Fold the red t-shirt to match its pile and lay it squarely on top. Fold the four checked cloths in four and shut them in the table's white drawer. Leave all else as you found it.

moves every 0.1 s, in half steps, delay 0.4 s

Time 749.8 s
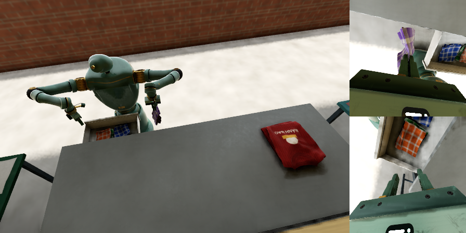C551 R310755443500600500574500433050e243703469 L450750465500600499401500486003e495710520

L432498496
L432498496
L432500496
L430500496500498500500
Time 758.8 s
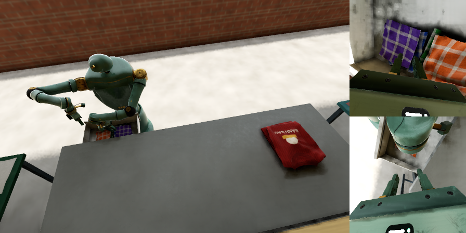C551 R310755443500600500574500433050e243703469 L353806458539592506410539483030e405752465

L512444501498500514503e538448486
L512444503500500514500
L514444504500502514500
L516448504501506512500
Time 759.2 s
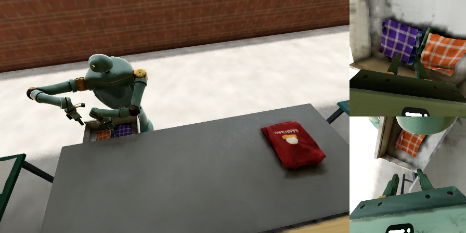C551 R310755443500600500574500433050e243703470 L353795458523597503405523481036e414743461

L518450504499514510503
L519454508501522508500e530486499
L523458513501528506500e528490501
L524460515502532504500
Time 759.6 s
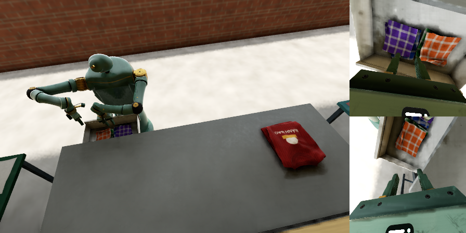C551 R310755443500600500574500433050e243703470 L356783459513599502402513482039e422735459

L528460517502532504500
L530460522502532504500
L531460524502530504503
L533462526502530504500
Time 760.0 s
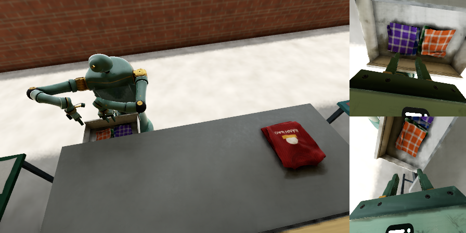C551 R310755443500600500574500433050e243703470 L361773461506600500400506502042e429732460

L533464528502530504500
L529470524502524504500
L522478517502516502500
L511490509502508500500
